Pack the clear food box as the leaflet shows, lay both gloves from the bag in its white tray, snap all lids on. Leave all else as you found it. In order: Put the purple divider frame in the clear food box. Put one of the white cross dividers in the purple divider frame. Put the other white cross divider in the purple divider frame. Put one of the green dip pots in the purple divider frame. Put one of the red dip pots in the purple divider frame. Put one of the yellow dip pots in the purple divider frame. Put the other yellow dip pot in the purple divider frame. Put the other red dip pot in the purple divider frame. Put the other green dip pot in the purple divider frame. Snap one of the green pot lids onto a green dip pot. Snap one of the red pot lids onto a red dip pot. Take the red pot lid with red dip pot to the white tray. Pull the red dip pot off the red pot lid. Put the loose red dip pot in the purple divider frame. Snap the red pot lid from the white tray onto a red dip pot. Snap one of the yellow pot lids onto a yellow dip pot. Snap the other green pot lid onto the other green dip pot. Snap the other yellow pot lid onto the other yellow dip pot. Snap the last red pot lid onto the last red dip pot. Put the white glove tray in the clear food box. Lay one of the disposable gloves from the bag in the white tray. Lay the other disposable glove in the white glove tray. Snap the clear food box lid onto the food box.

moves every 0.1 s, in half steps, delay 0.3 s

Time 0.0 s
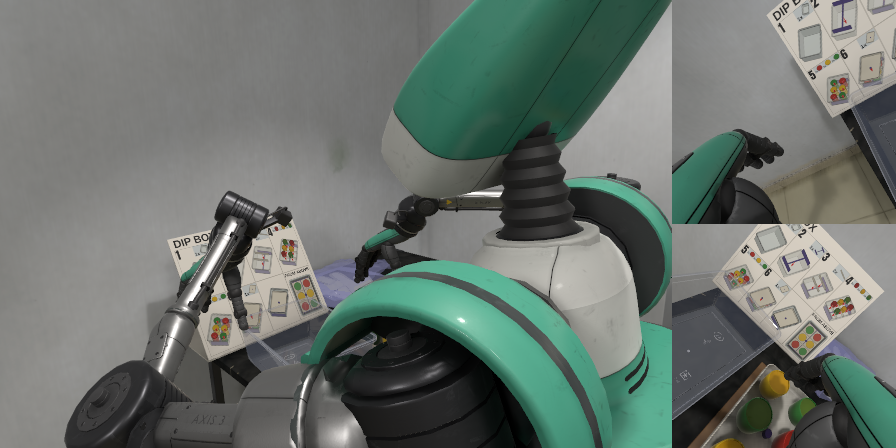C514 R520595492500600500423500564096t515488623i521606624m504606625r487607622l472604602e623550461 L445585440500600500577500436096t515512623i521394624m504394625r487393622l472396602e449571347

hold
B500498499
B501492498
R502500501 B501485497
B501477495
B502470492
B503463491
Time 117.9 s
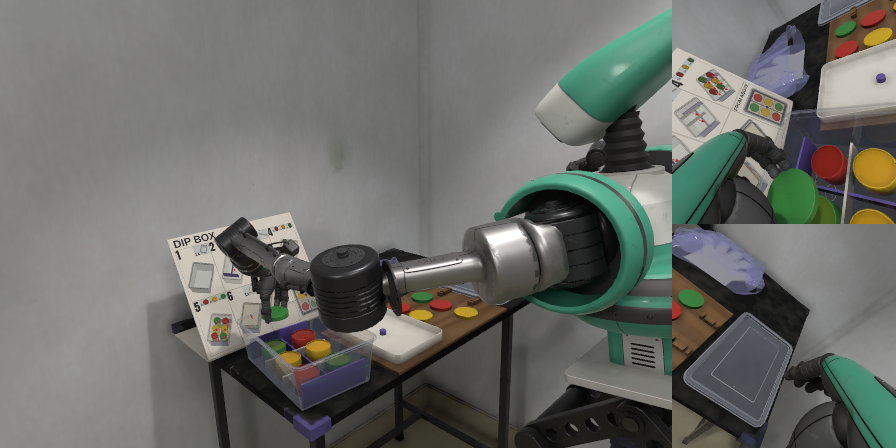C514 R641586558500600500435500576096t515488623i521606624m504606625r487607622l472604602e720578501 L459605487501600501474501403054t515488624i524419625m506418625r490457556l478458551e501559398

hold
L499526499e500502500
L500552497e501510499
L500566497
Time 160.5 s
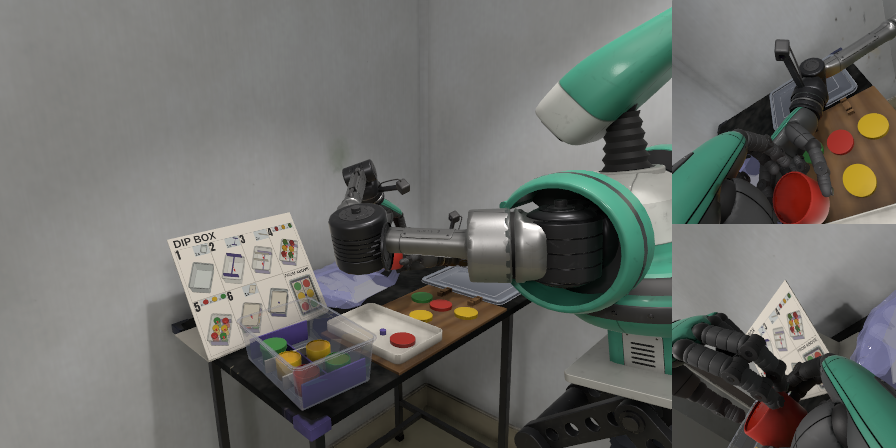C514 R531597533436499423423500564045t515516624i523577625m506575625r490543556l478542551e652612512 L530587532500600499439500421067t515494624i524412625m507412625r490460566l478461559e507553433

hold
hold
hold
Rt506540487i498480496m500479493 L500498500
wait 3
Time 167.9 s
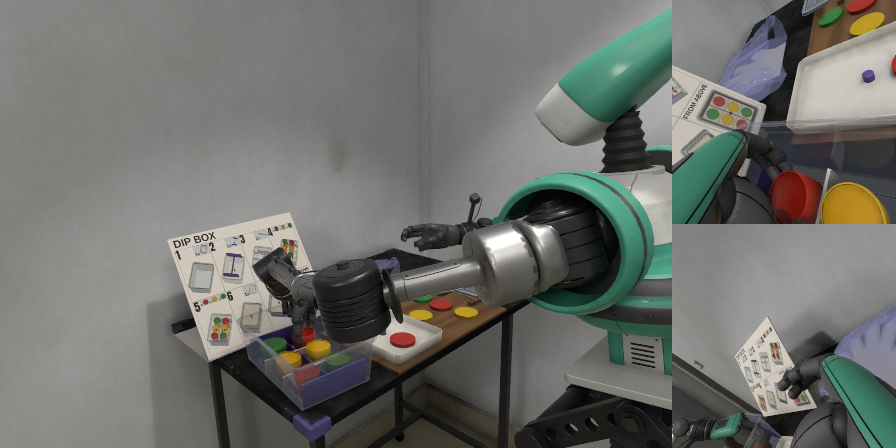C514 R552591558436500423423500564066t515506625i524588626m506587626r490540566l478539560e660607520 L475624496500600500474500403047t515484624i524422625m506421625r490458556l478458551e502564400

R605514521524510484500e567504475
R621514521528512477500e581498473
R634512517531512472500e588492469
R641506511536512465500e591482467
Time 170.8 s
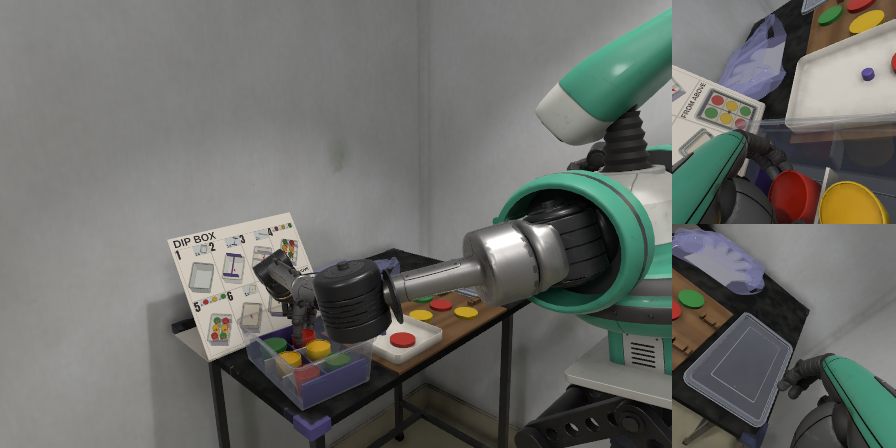C514 R642586558499600500435500576066t515506625i524588626m506587626r490540566l478539560e720579500 L475625496500600500474500403047t515484624i524422625m506421625r490458556l478458551e502565400

Lt500501500i500498500m500498500
hold
L500482500
L500454500t500501500m500501500r500501502l500501501
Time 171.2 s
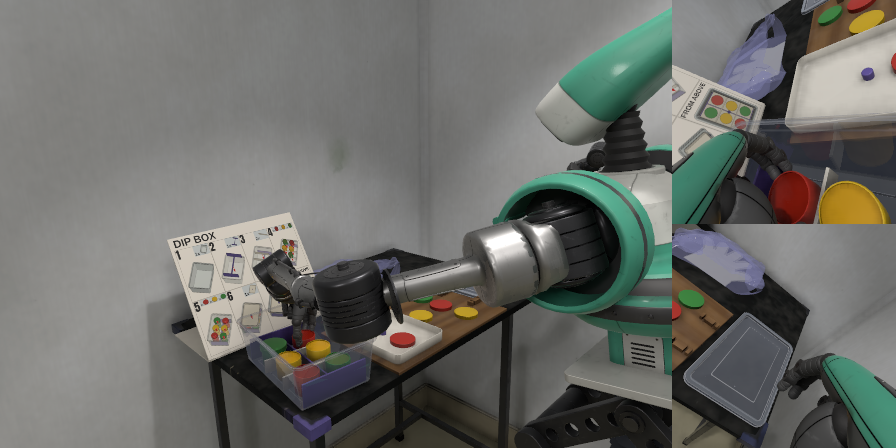C514 R642586558499600500435500576066t515506625i524588626m506587626r490540566l478539560e720579500 L475625496500600500474500403051t515486624i524420625m506420625r490458556l478458551e502565400

L503426500r500501504l500501504
L508406500l500501503
L530416500r500501506l501501505
L565444504l500500503e500476476
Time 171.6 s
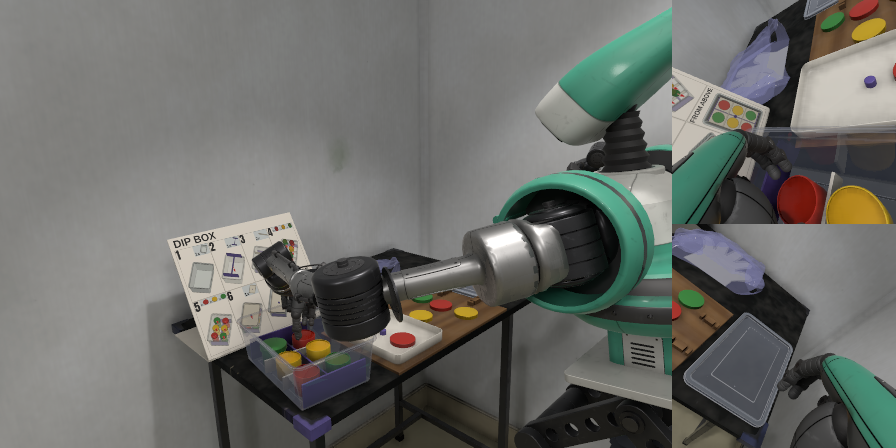C514 R641586558499600500435500576066t515506625i524588626m506587626r490540566l478539560e720579500 L475618496500600500474500403052t515487624i524419625m506419625r490458557l478459552e502563399

L590472505r500501505l500500503e502482472
L600490507501500499500r500500502e501490477
L604500506r500500502
L604500506l501500501
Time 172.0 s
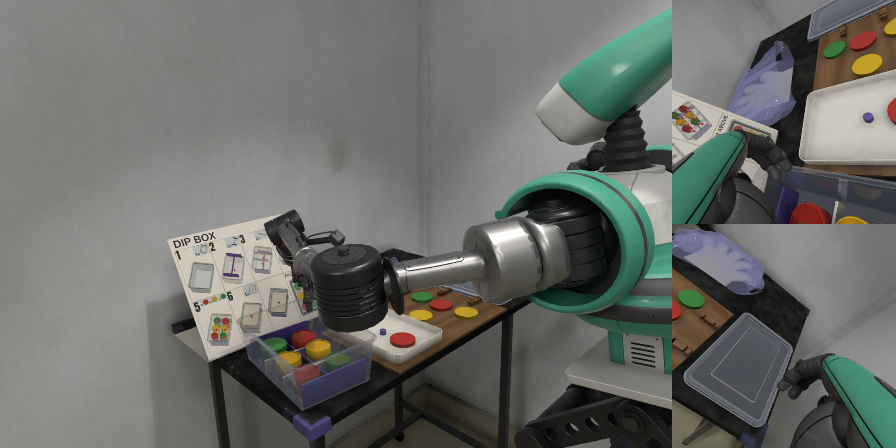C514 R641586558499600500435500576066t515506625i524588626m506587626r490540566l478539560e720579500 L484603497499600500474500403053t515487624i524419625m506420625r490460564l478460557e501558396

R500498500501500499500 L604500506
L604502506
L596520505l500501501
L585546505
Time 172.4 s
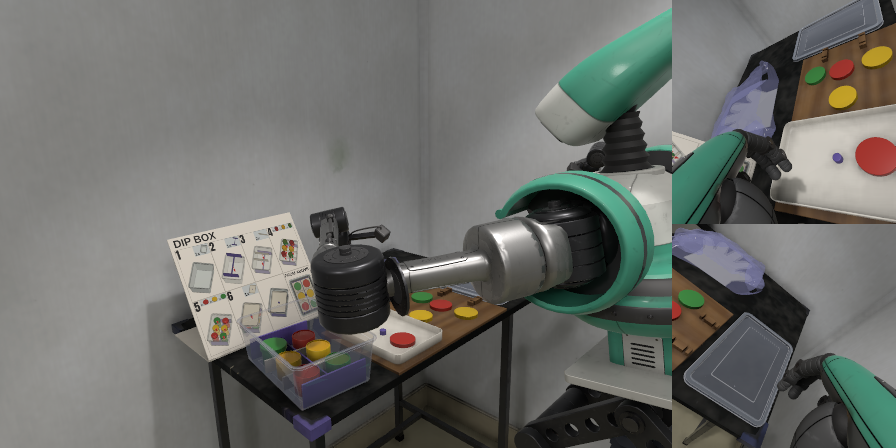C514 R642586558499600500435500576066t515506625i524588626m506587626r490540566l478539560e720579500 L507603498500600501474500403053t515487624i524419625m506420625r490460566l478460558e501557391

L568560504
L547558501
L527540500e501508507
L511518501
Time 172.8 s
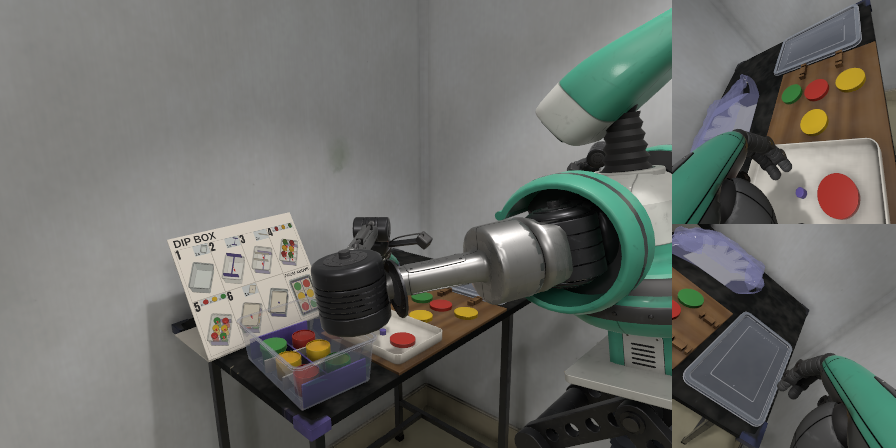C514 R642586558500600500435500576066t515506625i524588626m506587626r490540566l478539560e720579500 L527610498500600500474500403053t515487624i524419625m506420625r490460566l478461559e501559393

hold
hold
hold
hold
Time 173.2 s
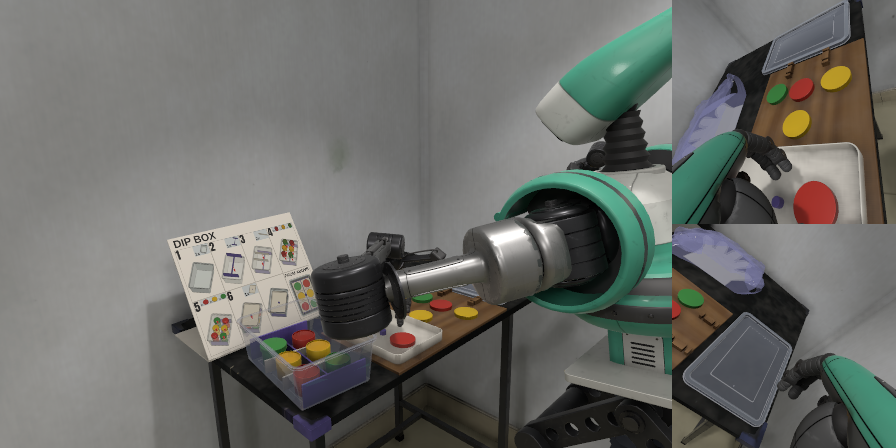C514 R642586558500600500435500576066t515506625i524588626m506587626r490540566l478539560e720578500 L532617499500600501474501403053t515487624i524419625m506420625r490460566l478461559e502561395

L500526500t500503500i500497500m500497500
L499554501501502499500t500508500i500492500m500492500
L500564503i500493500
L499558501
L501542499
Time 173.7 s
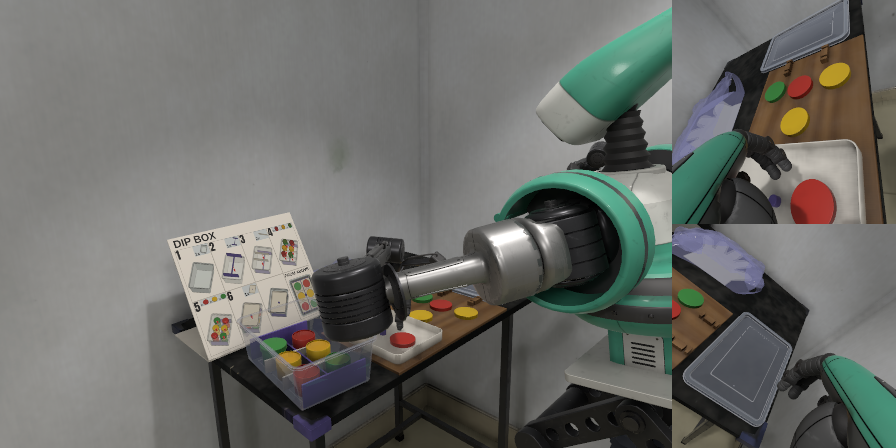C514 R642586558500600500435500576066t515506625i524588626m506587626r490540566l478539560e720578500 L531621499500600501474501403056t515489624i524417625m506418625r490460566l478461559e502562395

L501524499
L501510499
Lt500499500
L499510499
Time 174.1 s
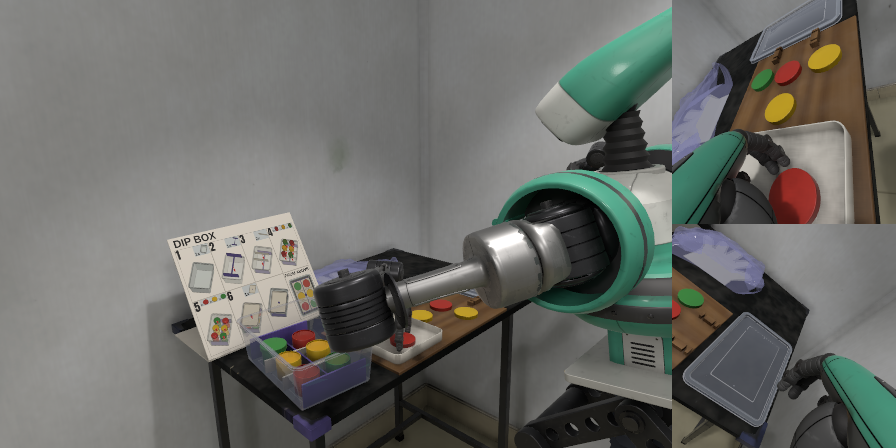C514 R642586558500600500435500576066t515506625i524588626m506587626r490540566l478539560e720578500 L531631499501600501473502404068t515495624i524412625m506412625r490460566l478461559e503566396

hold
Lm500498501
L500504497
L500500497t500498501
L499500499
hold
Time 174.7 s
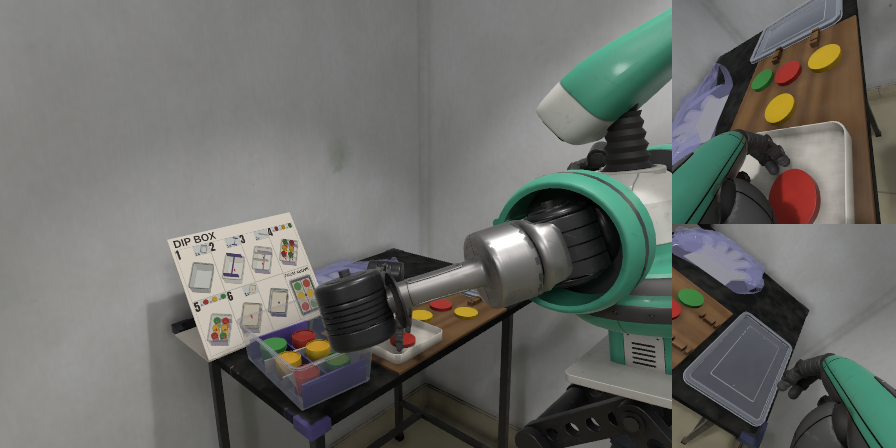C514 R642586558500600500435500576066t515506625i524588626m506587626r490540566l478539560e720578500 L531631499500600501473501404069t515496624i524412625m506412625r490460566l478461559e503567396

Lm501499500
Lt500498500i500502500m500501500
Lt500494499i500504500m500504499r500500498l501500498
Lt500489499i499506500m500506499r500500497
L500498500t500489499i499506500m500507499r500500497l501500497
L500488500t500489500i500507500m500507500r500500497
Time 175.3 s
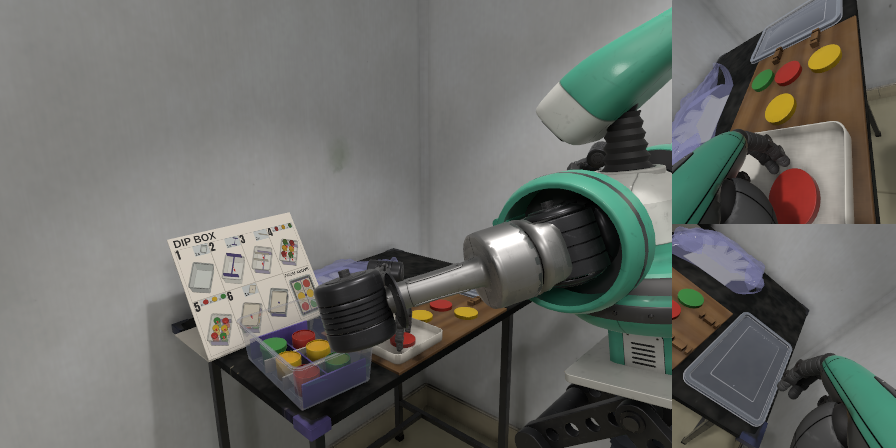C514 R642586558500600500435500576066t515506625i524588626m506587626r490540566l478539560e720578500 L531631499501600501473501404068t515494625i524412625m506411625r490460566l478461559e503566396

L500474500t501491500i500509500m500507500r500500497l501500498
L500452500t501490499r500500497l500500498
L496434498t501489499m500506499r500500497l500500498
L479416500t501488499r500500497l500500498e495466491
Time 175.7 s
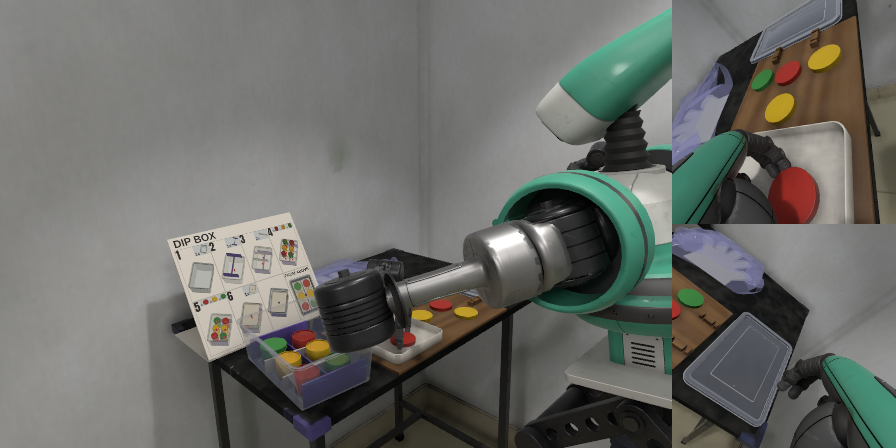C514 R642586558500600500435500576066t515506625i524588626m506587626r490540566l478539560e720578500 L531630499501600501473501404055t515487624i523417625m506418625r490460563l479461556e503566396

L458412498m500505499r500499497l500499498e495462488
L431422498
L414444497
L400470496r499499499l500499499
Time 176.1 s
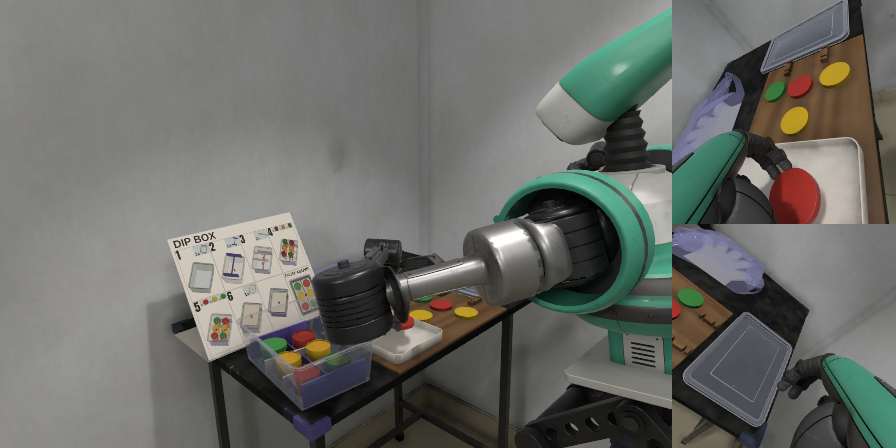C514 R642586558500600500435500576066t515506625i524588626m506587626r490540566l478539560e720578500 L530617499501600501473502404054t515488624i524419626m506420625r490460559l479461554e502561394

L394490495
L391500495499498501500
L391502495r500499499l500499499
L393502494
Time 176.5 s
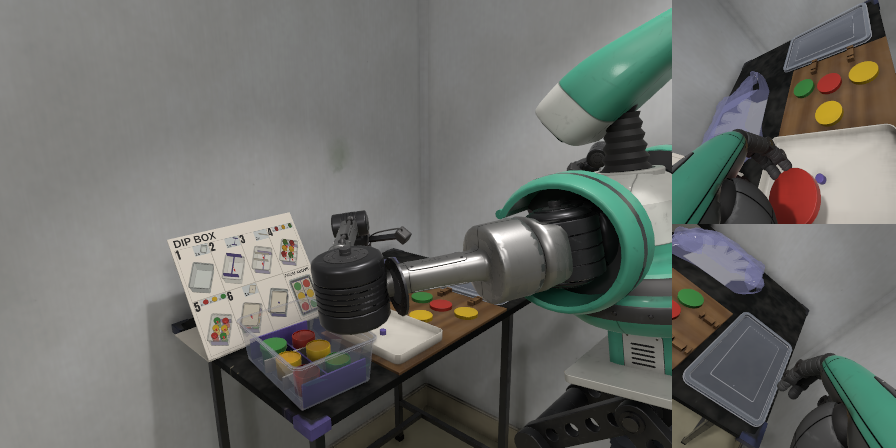C514 R642586558500600500435500576066t515506625i524588626m506587626r490540566l478539560e720579500 L515604499501600501473502404054t515488624i524419626m506420625r490459557l479460552e501557392

L396502494
L414502497e497496527
L438500497
L466498498
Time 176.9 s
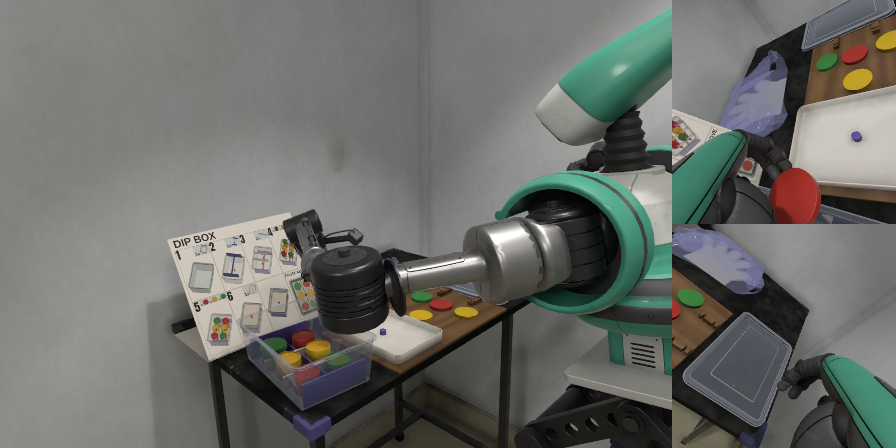C514 R642586558500600500435500576066t515506625i524588626m506587626r490540566l478539560e720579500 L488604498501600501474501403054t515488624i524419626m506420625r490458556l478458551e501558395

hold
hold
hold
L499526496
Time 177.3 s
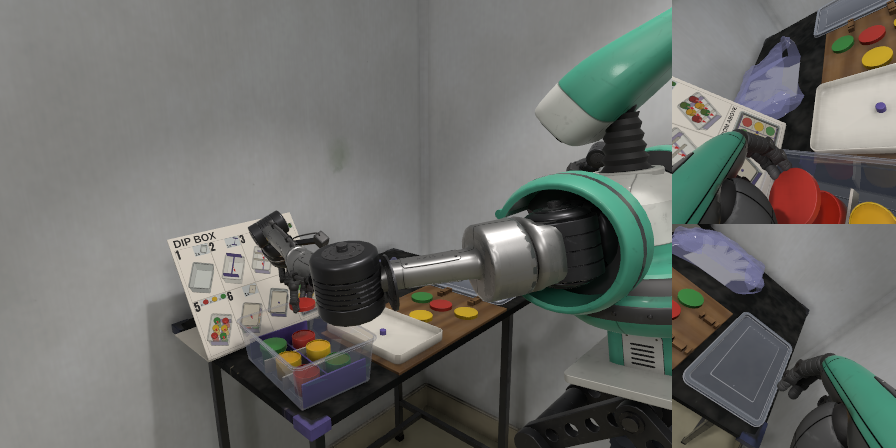C514 R642586558500600500435500576066t515506625i524588626m506587626r490540566l478539560e720579500 L474605498501600501474501403054t515488624i524419626m506420625r490458556l478458551e501558400

L499554493
L499568493
L500564497
L501548499
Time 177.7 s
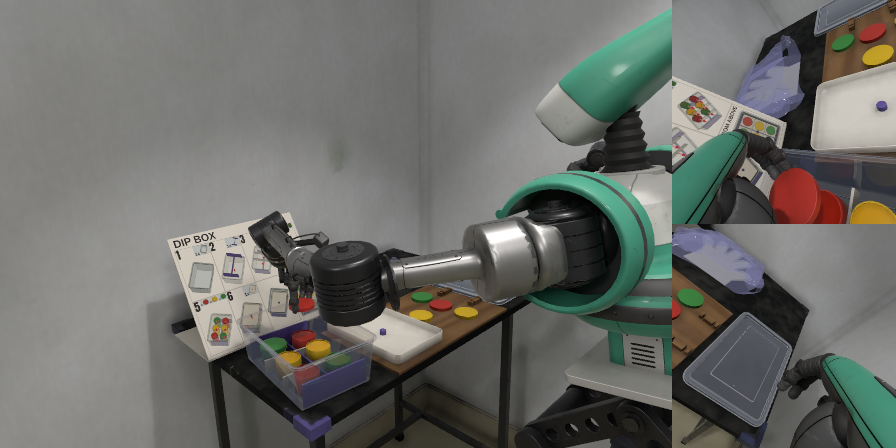C514 R642586558500600500435500576066t515506625i524588626m506587626r490540566l478539560e720579500 L474606497500600501474501403054t515488624i524419626m506420625r490458556l478458551e501558399

L501530499
L500520500
L500518500
hold
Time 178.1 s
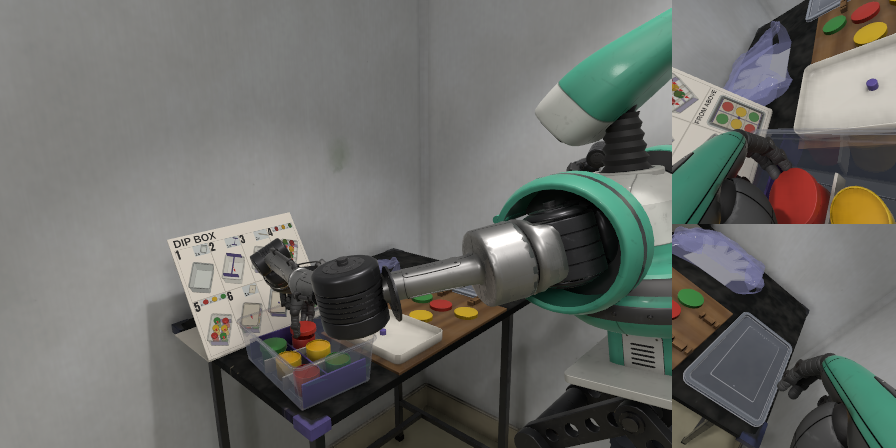C514 R642586558500600500435500576066t515506625i524588626m506587626r490540566l478539560e720579500 L474620496500600501474501403054t515488624i524419626m506420625r490458556l478458551e502563399

hold
hold
Lt501491499i499505499m500503499r500499500
Lt500497500i500502500m500501500
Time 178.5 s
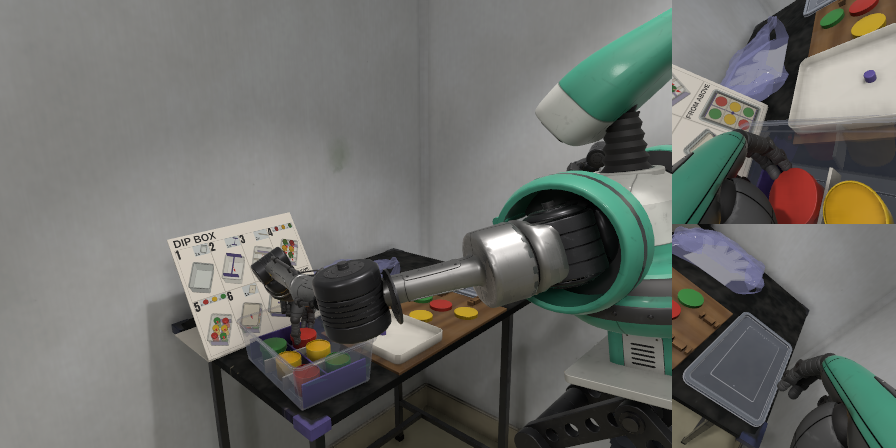C514 R642586558500600500435500576066t515506625i524588626m506587626r490540566l478539560e720579500 L474623496500600501474501403054t515488624i524419626m506420625r490458556l478458551e502565400

Lt500501500i500499500m500499500r500501500
Lt500501500i500499500m500499500r500501500
Lt500502500i500498500m500498500
Lt500502500i500498500m500498500
hold
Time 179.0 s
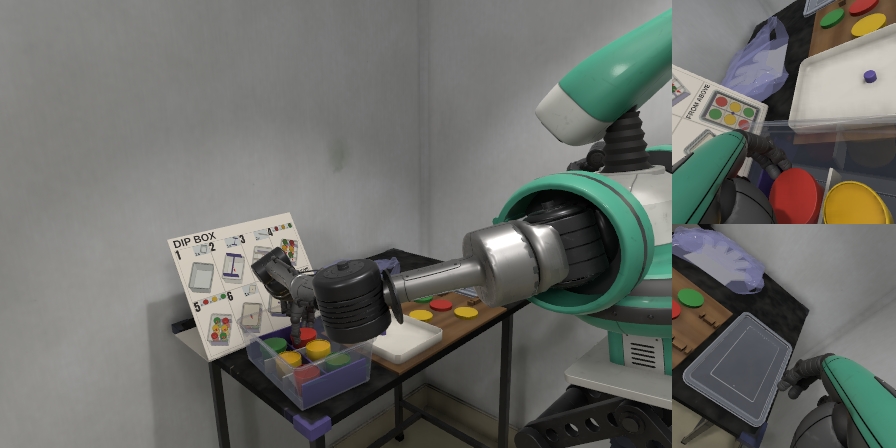C514 R642586558500600500435500576066t515506625i524588626m506587626r490540566l478539560e720579500 L474623496500600501474501403056t515490624i524418626m506418625r490458556l478458551e502565400

L500498500r500500503l500501503
L500496500m500499500r500501503
L500486500499500501500r500501507l501502506
L500480500l500501503
L500484500499500501500t500499500l500500503
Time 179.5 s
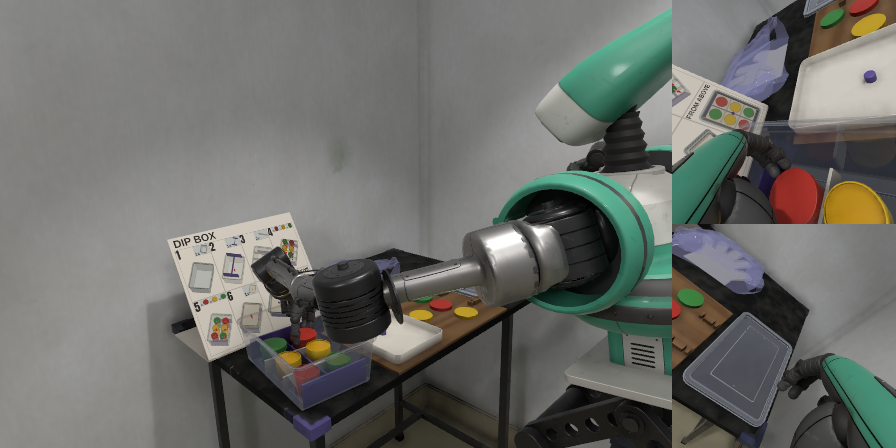C514 R642586558500600500435500576066t515506625i524588626m506587626r490540566l478539560e720579500 L474623496500600501474501403060t515491624i524416626m506416625r490459558l478459552e502565400

Lr500500502l500500502
L500500500r500500502
hold
Lr500500501l501500501
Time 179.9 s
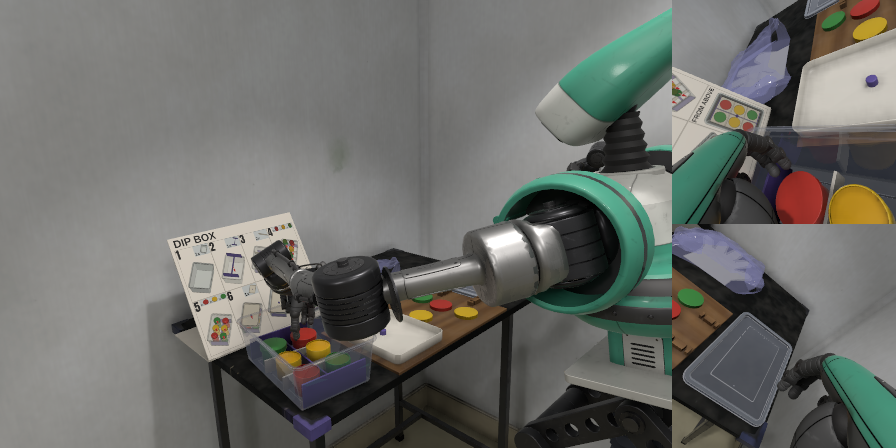C514 R642586558500600500435500576066t515506625i524588626m506587626r490540566l478539560e720579500 L474620496499600500474500403061t515491624i524416626m506416625r490459564l478460557e502563400

hold
Lt500495500i500505500m500505500l501501501
L501500499499502499500t500489500i500511500m500511500
Lt500488500i500512500m500512500
Lt500489500i500512500m500512500
L501498501t500491500i500506500m500505500
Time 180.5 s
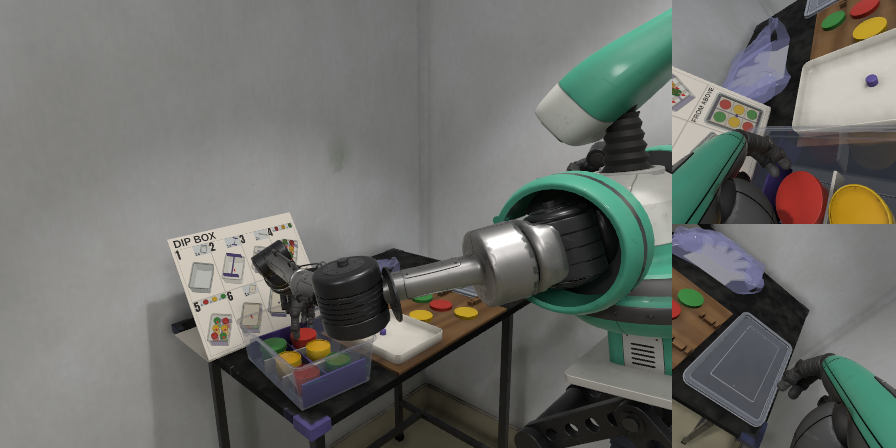C514 R642586558500600500435500576066t515506625i524588626m506587626r490540566l478539560e720579500 L474620497499600500474499403060t515491624i524416626m506416625r490460566l479460559e502563400

Lt500497500i500505500m500505500
Lt500496500
Lt500495498i499505499m500503499
Lt500498500i500501500m500501500
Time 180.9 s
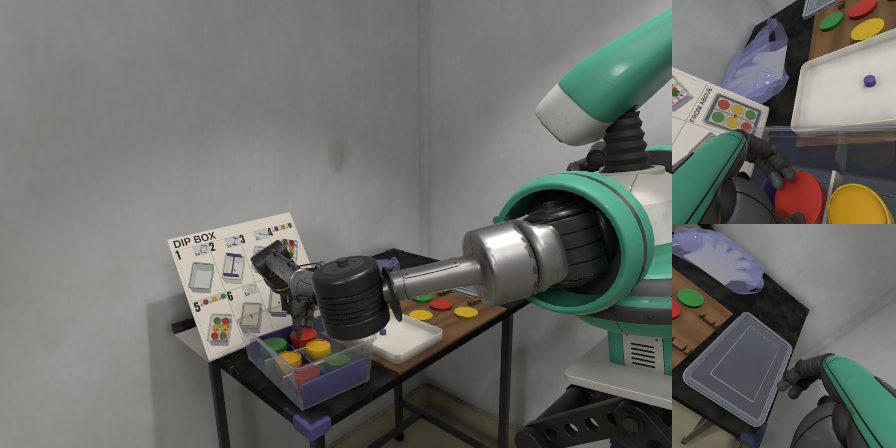C514 R642586558500600500435500576066t515506625i524588626m506587626r490540566l478539560e720579500 L474620496500600499473499404030t515476625i524431626m506431625r490460566l479461559e502563400

hold
L500504500
L500510500
L500516500
